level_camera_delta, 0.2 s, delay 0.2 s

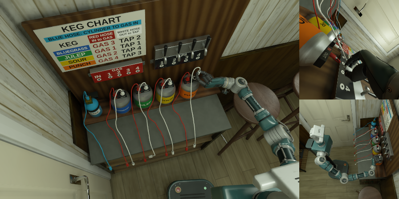R 277 971 617, -67 -9 73, -73 -6 -68, 10, tips 15 35 124, 24 59 126, 6 61 124, -10 43 56, -22 42 51. Base. Camera 2057, 0 91 42, 100 0 0

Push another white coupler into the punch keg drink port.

R498531515500507500490t502513496i498493497m500493497r500499500l500500500 B500500500
